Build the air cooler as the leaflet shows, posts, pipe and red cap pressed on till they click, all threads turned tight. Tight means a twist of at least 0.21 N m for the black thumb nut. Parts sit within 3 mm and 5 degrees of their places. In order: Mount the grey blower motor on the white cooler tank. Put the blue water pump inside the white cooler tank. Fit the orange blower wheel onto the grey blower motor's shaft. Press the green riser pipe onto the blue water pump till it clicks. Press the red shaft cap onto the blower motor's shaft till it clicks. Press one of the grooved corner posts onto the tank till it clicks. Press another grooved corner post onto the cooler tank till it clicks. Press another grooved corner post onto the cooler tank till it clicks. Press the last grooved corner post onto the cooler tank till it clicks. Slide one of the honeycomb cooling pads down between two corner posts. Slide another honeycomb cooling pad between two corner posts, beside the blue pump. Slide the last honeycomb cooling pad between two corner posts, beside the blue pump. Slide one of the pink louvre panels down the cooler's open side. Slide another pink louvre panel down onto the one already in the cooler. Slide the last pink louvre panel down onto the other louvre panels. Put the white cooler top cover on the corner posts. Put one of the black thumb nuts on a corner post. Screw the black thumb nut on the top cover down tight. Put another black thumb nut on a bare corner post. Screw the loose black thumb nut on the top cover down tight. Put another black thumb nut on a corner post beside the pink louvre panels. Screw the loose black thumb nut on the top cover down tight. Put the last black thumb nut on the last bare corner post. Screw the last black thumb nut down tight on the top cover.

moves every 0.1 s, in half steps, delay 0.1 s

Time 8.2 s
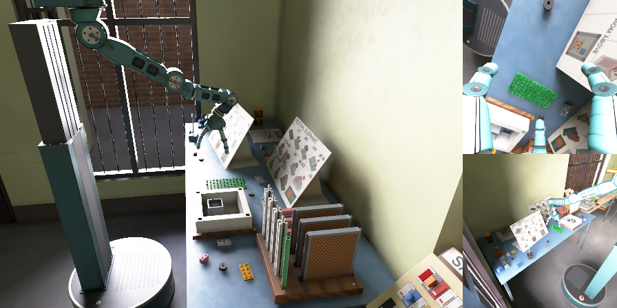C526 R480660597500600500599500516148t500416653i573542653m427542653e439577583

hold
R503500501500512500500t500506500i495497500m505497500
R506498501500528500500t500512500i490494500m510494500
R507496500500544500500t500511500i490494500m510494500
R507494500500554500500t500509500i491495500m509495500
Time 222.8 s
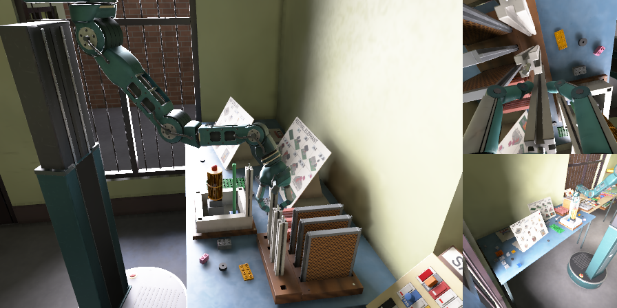C526 R534643458501600500420500559021t500479651i517510651m486508650e456590485

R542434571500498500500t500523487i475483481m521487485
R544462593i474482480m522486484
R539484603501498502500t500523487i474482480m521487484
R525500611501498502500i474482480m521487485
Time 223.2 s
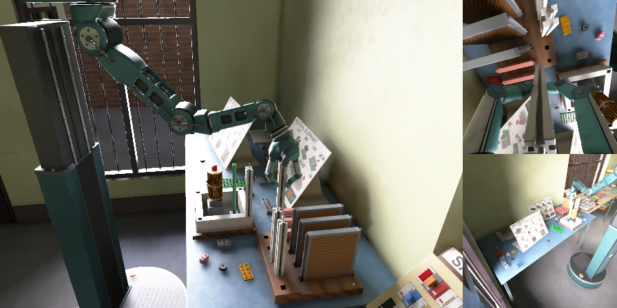C526 R543634475500600500419500559020t500480651i517510651m487508650e463585493

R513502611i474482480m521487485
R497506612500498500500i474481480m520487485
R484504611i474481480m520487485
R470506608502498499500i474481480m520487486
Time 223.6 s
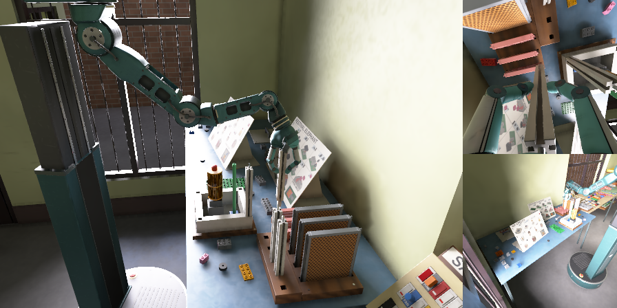C526 R543635499500600500418500557020t500480651i517510651m487508650e463585504

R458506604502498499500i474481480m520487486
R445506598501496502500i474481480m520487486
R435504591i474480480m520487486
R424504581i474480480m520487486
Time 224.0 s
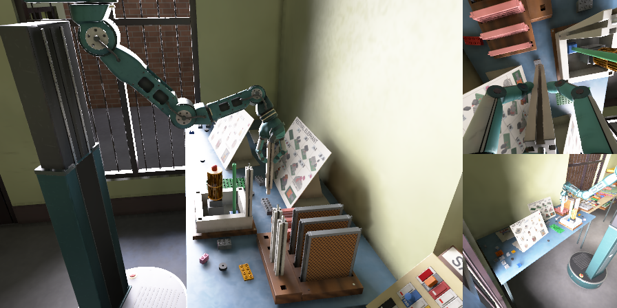C526 R533636519500600501417500556020t500480651i517510651m487508650e455591513

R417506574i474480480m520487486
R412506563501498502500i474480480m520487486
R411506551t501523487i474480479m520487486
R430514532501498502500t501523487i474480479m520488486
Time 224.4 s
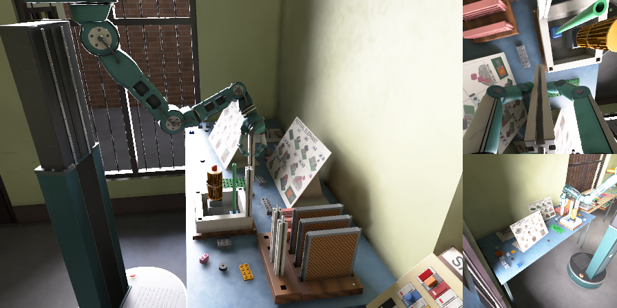C526 R515637533500600501417499555020t500480651i517510651m487508650e442599517

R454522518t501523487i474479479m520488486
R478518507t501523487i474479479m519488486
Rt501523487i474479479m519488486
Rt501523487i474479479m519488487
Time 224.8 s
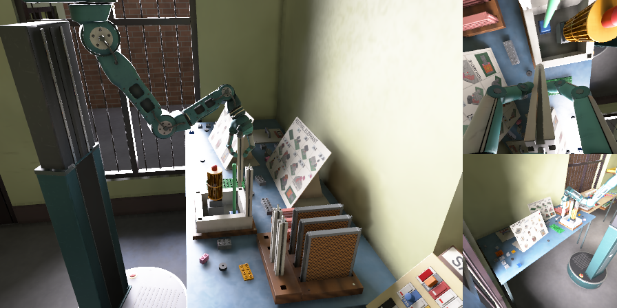C526 R509640535500600501416499555020t500480651i517510651m487508650e437601516

Rt501523487i474479479m519488487
R500500500t501523487i474479479m519488487
Rt501523487i474479479m519488487
Ri474479478m519488487
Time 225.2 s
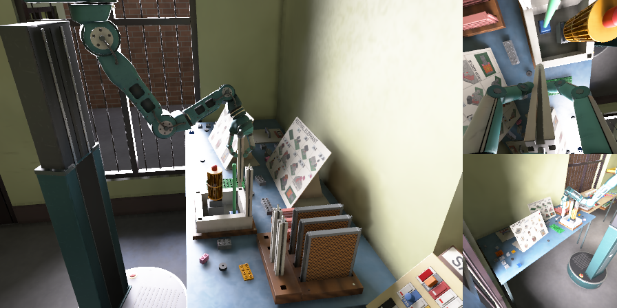C526 R509640535499600501416499555020t500480651i517510651m487508650e438601516

Ri474479478m519488487
Rt501523486i474478478m518488487
Rt501524487i474478479m518489488
Rt501524487i474478478m518489488
R501500502502494499500t501523487i474478479m518489488
R502504503502490499500t501523487i474478479m518489488
R501512502502492499500t501524486i474478478m518489488
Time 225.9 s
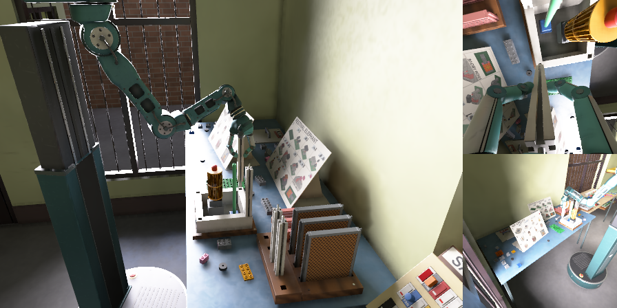C526 R509641536500600502414499552020t500480651i517510651m487508650e437601516

R500516500502494499500t501524486i474478478m518489488
R500514500t501524486i474478478m517489488
R500510500t501524486i474478478
R500508500t501524486i474478478m517489489
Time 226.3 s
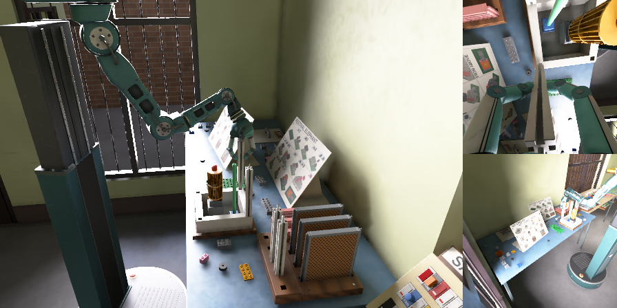C526 R509643536500600503413499549020t500480651i517510651m487508650e436602515

R500508500t501524486i474478478
R500508500t501524486i474478478m517489489
R500508500t501524486i474477478m517489489
Rt501524486i474477478m517490489
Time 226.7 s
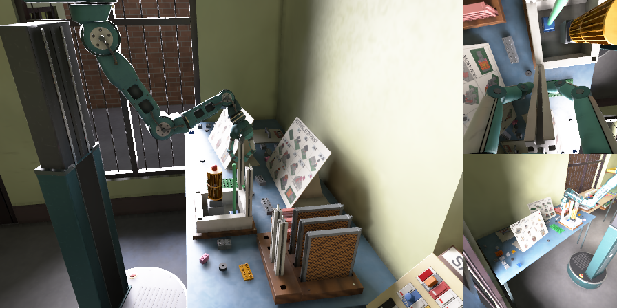C526 R509645536500600503413499549020t500480651i517510651m487508650e436602515

Rt501524486i475477478
Rt501524486i475477478m516490489
Rt501524486i474477478m516490490
R500502500t501524486i474477478m516490490
R500512500t501524486i474477478m516490490
R500526500t501524486i474477478m516490490
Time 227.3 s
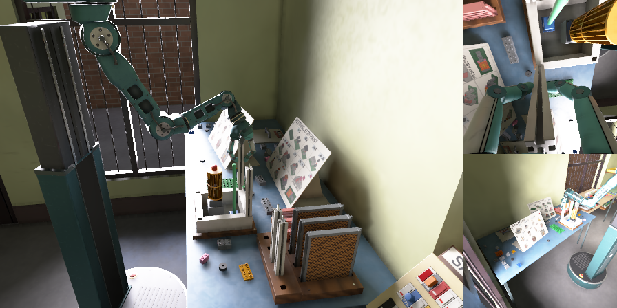C526 R509646536500600503413499549020t500480651i517510651m486508650e436602515

R500530500t501524486i474477478m516490490
R498528501t501524486i474477478m516490490
R500520500t501524486i475477478m516490490
R500516500t501524486i474476477m515490490
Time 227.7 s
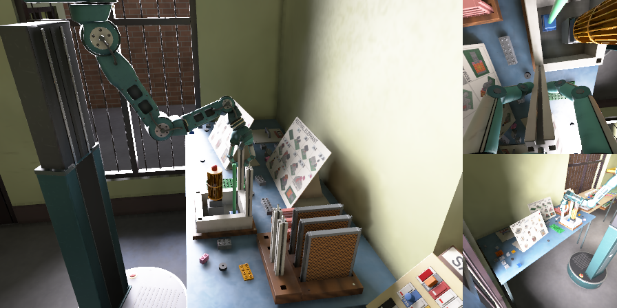C526 R509651536500600503413499549020t500481650i517510651m486508650e435603515

R499520498t501524486i475477478
R499526498t501524486i475477479m515491491
R500530500t501524486i475477479m515491491
R499532498t500521488i472484481m524486482
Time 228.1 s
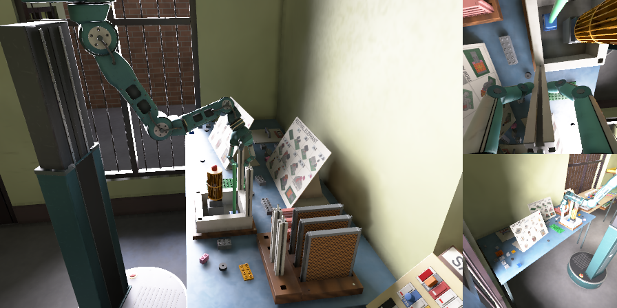C526 R509652536501600503413500549020t500481650i518510650m487508650e435602515

hold
hold
R499526496
R499518496
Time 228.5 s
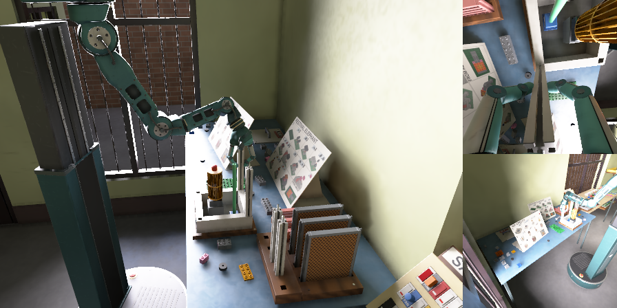C526 R509652536501600503413499549020t500481650i518510650m487507649e435602515

R499512496
R499506496
R499498496
R499494496
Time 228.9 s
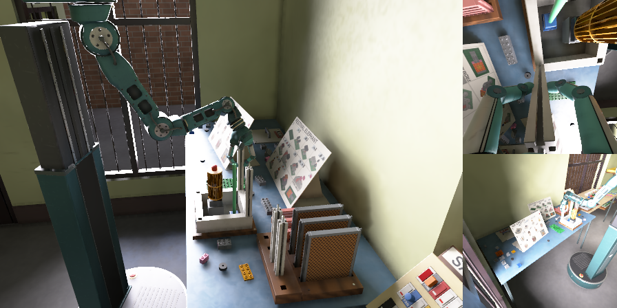C526 R509652536500600503413499549020t500481650i518510650m487507649e435603515

R501492497
hold
hold
hold
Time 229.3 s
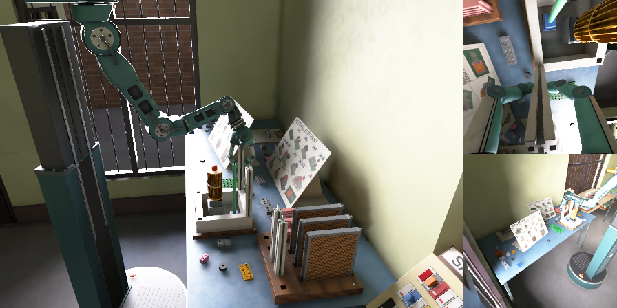C526 R509651536500600503413499549020t500481650i518510650m487507649e435603515

R499496498t500511495i485491492m512493493
R499498498t500499500i499500500m501500500
Ri501500500m499500500
Rt500499500i501501500m499501500
R499500498t500499499i501501499m499501499
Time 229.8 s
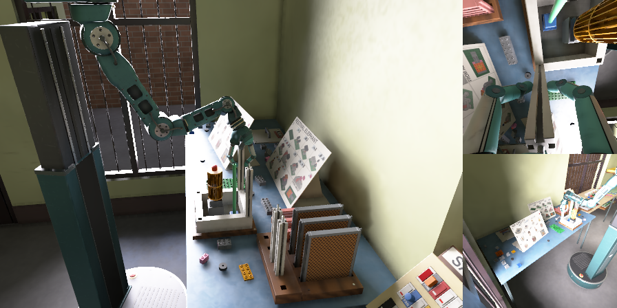C526 R509651536500600503413499549025t500478651i520511651m485509650e435603515

R499500498t500498499i502501499m498501499
R499490498t500494500i505503500m492505500
R499478498t500492502i505503502m491505502
R498462501t500494502m492505503
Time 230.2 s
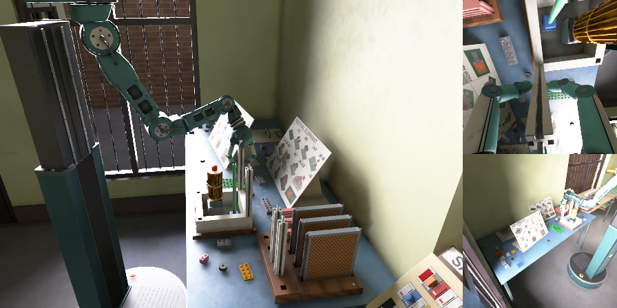C526 R509649536500600503413499549036t500472651i524514651m479512650e435603515

R498450501t500498501i502501501
R501428502i501501500
R500412500m499501500
R500404500
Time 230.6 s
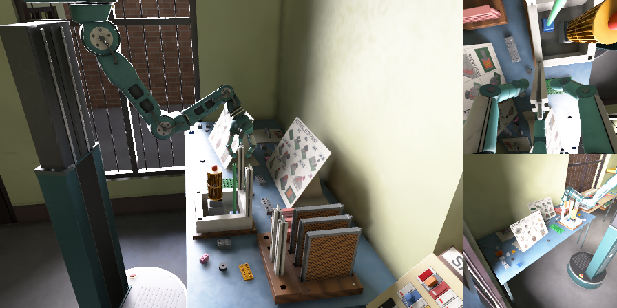C526 R509635536501600503413499549043t500470652i526515652m475515652e438601516

R500412500
R500442500
R500478500
hold
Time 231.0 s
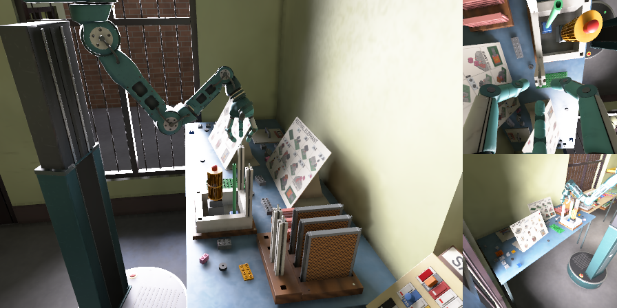C526 R509622536500600503413499549043t500470652i526515652m474515652e442598518

hold
R504480514500492500500
R508462533500484500500
R511472557500474500500
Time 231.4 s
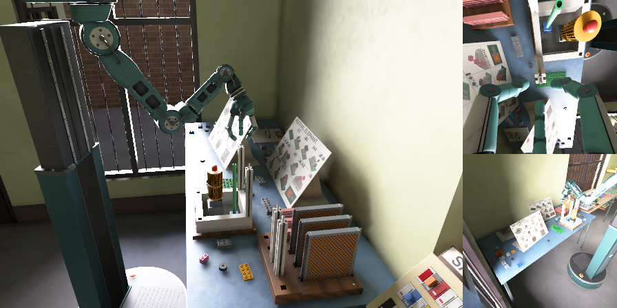C526 R510619539500600503411499545043t500470652i526515652m474515652e445596520

R512498573498466501500
R512512583497462499500
R508514585499462498500
R503514584500460500500
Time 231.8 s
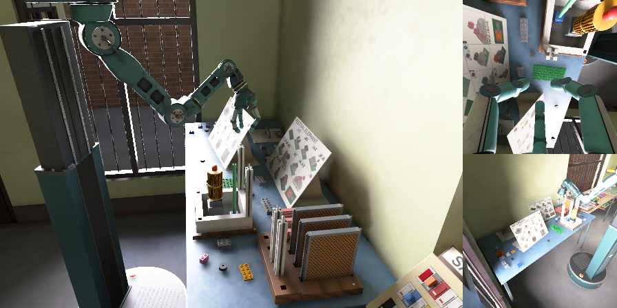C526 R512620555499600501402499521043t500470652i526515652m474515652e446593527

R500512584502460499500
R497514586502462499500
R493514588501462497500
R489512586499462498500
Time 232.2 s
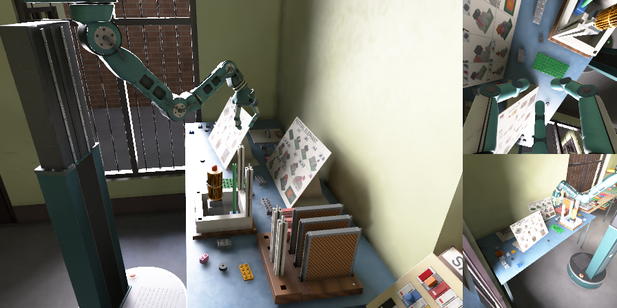C526 R512622573499600501400499492043t500470652i526515652m474515652e447590534

R488512580499466498500
R487510568502470499500
R489508553502476499500
R493504529
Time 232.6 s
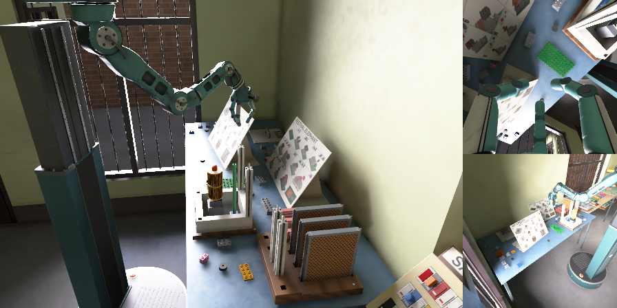C526 R509625588500600500404500471043t500470652i526515652m474515652e446587540

hold
hold
hold
hold
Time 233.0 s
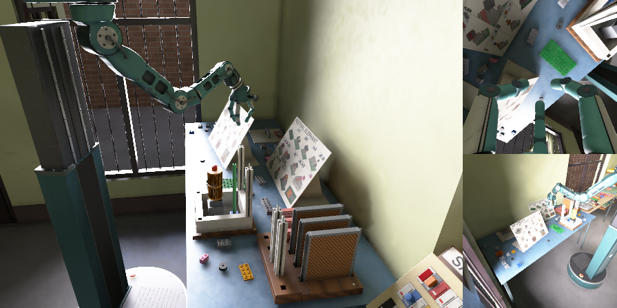C526 R509625589500600500405500469043t500470652i526515652m474515652e446586540

hold
B500500498
B501500491
B502500480
B502500469
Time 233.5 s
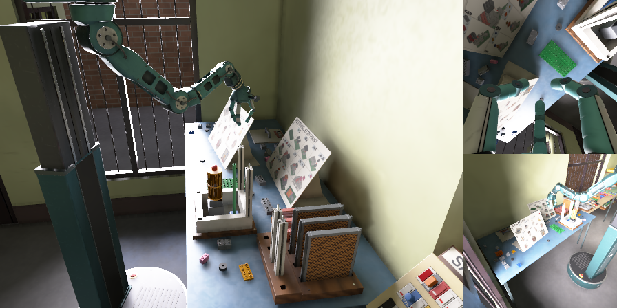C526 R511625586500600500404500472043t500470652i526515652m474515652e447586538

R502500496 B503500459
R502500496 B504500450
B504500442
B504500435
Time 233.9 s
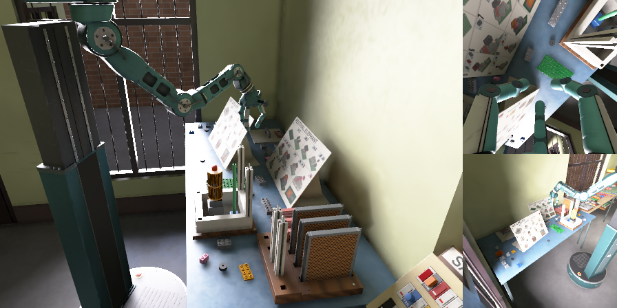C526 R523625567500600500401500485043t500470652i526515652m474515652e453586529

B505500428
R501500497 B506500423
B506500419
R501500497 B506500416
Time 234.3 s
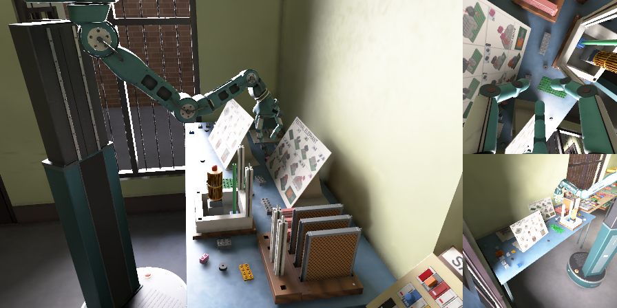C526 R536625534500600500400500507043t500470652i526515652m474515652e460586512

B506499415
B506500415
B506500417
B506500420
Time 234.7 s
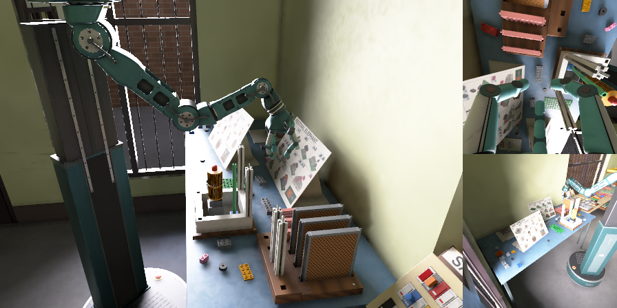C526 R542625495500600500405500531043t500470652i526515652m474515652e462586493

B506500424
B506500429
B505500436
B504500444
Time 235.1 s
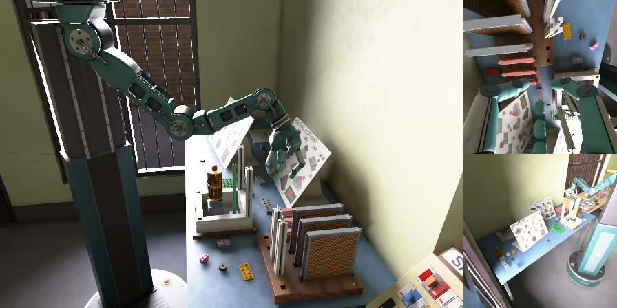C526 R540625462500600500413500550043t500470652i526515652m474515652e461586476

R499498503 B503500453
B503500463
B502500473
R501500502 B502500484
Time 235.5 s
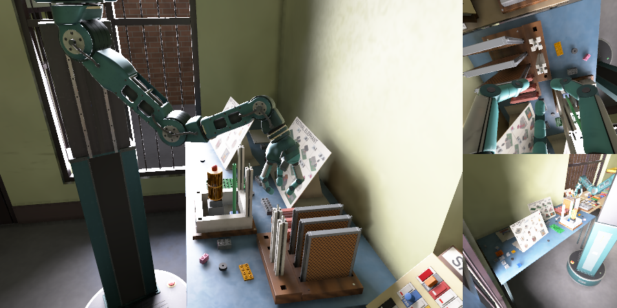C526 R535625445500600500419500559043t500470652i526515652m474515652e459586467

R502500503
hold
hold
hold
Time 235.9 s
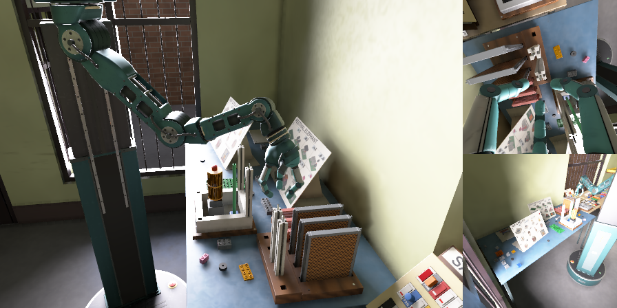C526 R535625443500600500420500560043t500470652i526515652m474515652e459586466

R500500500500498500500
hold
hold
hold
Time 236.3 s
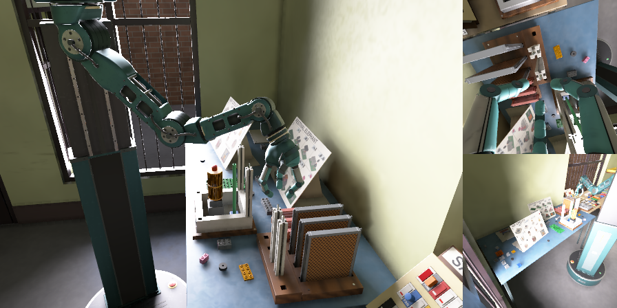C526 R535625443500600500420500559043t500470652i526515652m474515652e459586466

hold
R498514497
R497528492500502500500
R496524493
hold
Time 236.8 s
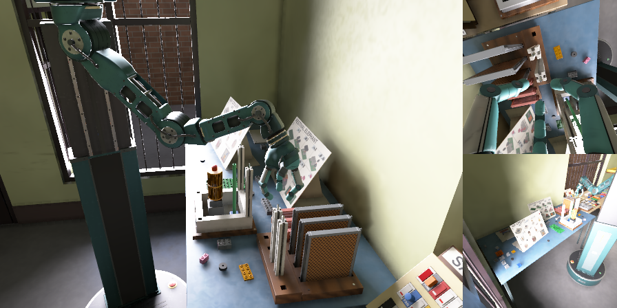C526 R535628442500600500420500560043t500470652i526515652m474515652e458587466

R499500498
hold
hold
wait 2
R499530498500498500500
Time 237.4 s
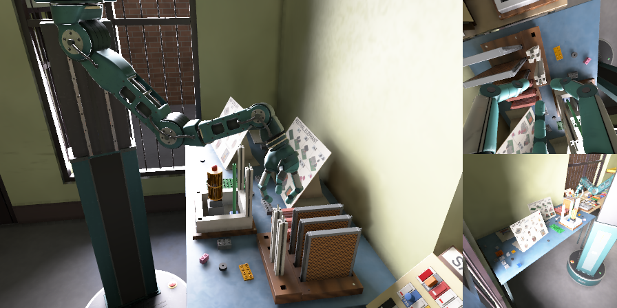C526 R535629442500600500420500560043t500470652i526515652m474515652e458587466

R499562498
R497586499
R500590500
R500584500500498500500
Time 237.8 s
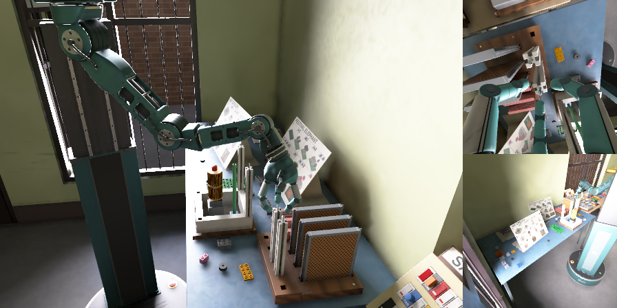C526 R534641442500600500420500559043t500470652i526515652m474515652e456589466

R500570500
R500554500
R500544500
R500532500
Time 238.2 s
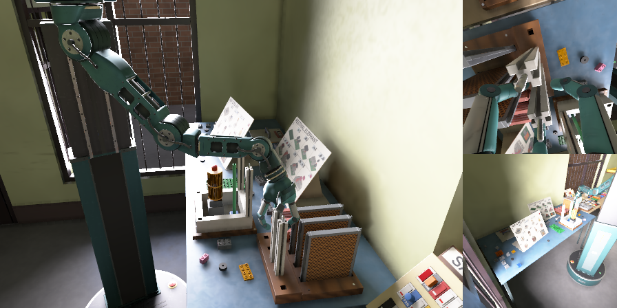C526 R534655442499600500419499559043t500470652i526515652m474515652e457588466

R500522500
R500512500
hold
hold
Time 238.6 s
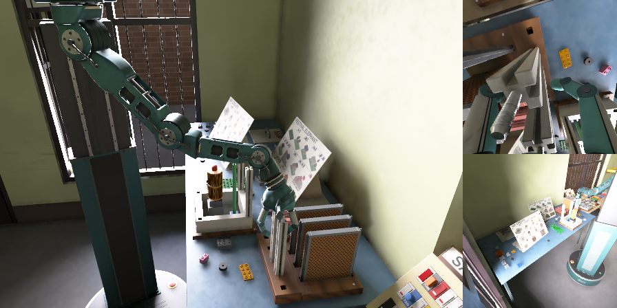C526 R535659442500600500419500559043t500470652i526515652m474515652e457588466

Rt500502500i498499500m502499500
Rt500508500i493496500m507496500
Rt500511500i490494500m510494500
Rt500511500i490494500m510494500
Rt500501499i498499499m502499499
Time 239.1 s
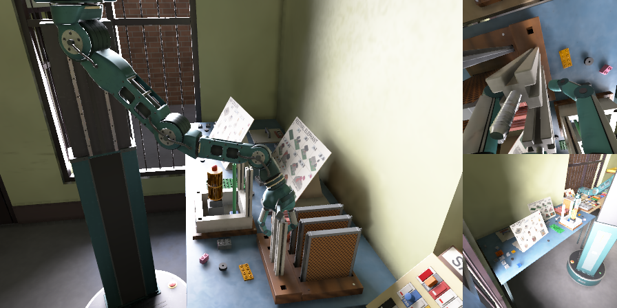C526 R535659442500600500419500559028t500477653i519511652m481511653e457588466

Rt500508495i489494493m510494493
Rt500518489i478487484m521488485
Rt500524486i472484479m527484480
Ri473484481m525485482
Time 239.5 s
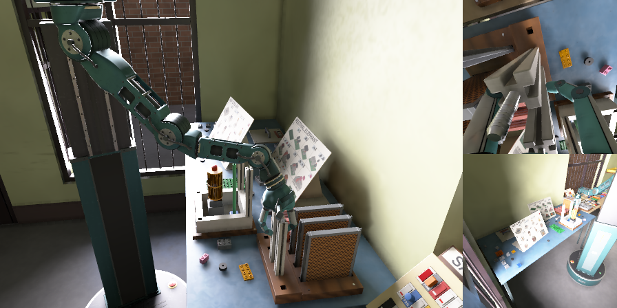C526 R534660442500600500419500559022t500479651i517510651m484509650e457588466

hold
Rt500520489i476486484m521488486
Rt500515493i482489489m515491491
Ri482489489
R499494498i482489489
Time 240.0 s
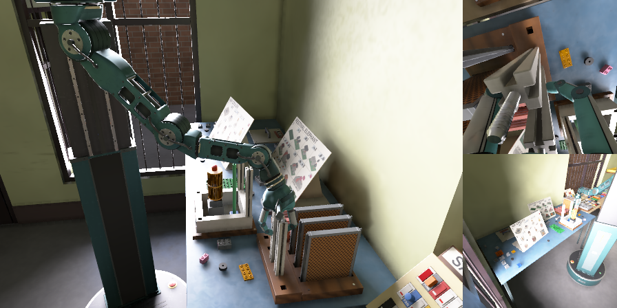C526 R534660442500600500419500559022t500479651i517510651m485509650e457588466

R498468501i482489489
R492442510
R470442539t500516492i483488489
R447458568t500517492i481487488m516490490
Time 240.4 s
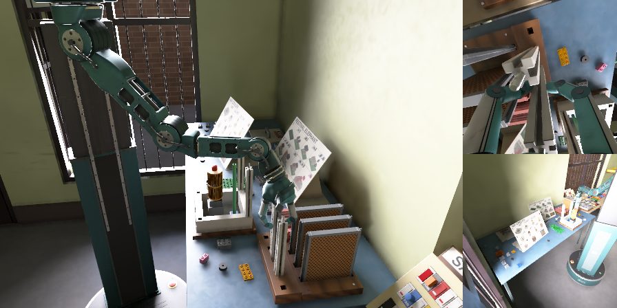C526 R532651445500600500419500559022t500479651i517510651m485509650e453592468

R431470584t500520490i478486485m519488487
R425472583501498502500t500522488i475484482m522486484
R422474578t500523487i474483481m523485483
R420474572i474483481m523486483
